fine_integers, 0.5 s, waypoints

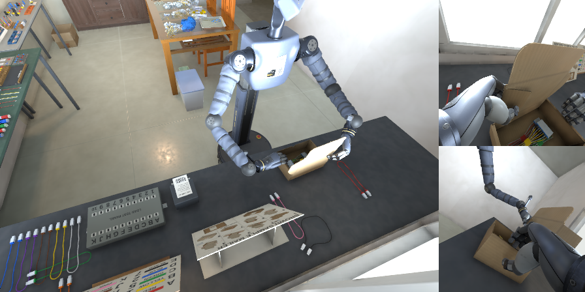R 509 -132 75, 2 69 -72, -1 72 69, 35, tips 16 20 124, 21 73 125, 4 67 124, -13 75 122, -28 76 109. L 609 87 155, -14 -76 -64, -98 18 0, 7, tips 15 -35 123, 20 -57 125, 4 -57 124, -12 -54 122, -28 -56 109. Base. Camera 929 -693 1012, -55 25 -80, 39 92 2
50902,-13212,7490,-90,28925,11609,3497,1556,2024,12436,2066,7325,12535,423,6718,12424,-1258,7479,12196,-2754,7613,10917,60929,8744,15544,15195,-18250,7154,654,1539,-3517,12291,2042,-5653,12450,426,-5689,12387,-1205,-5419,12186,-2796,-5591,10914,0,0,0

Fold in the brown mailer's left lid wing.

50390,-13715,4440,221,29661,10451,2782,1545,2016,12435,2063,7342,12536,444,6240,12239,-1261,7465,12195,-2748,7598,10917,60827,8797,15519,15158,-18206,7101,0,1596,-4741,11873,2064,-4742,12148,425,-5451,12394,-1212,-5068,12113,-2790,-5481,10913,18,1,-2
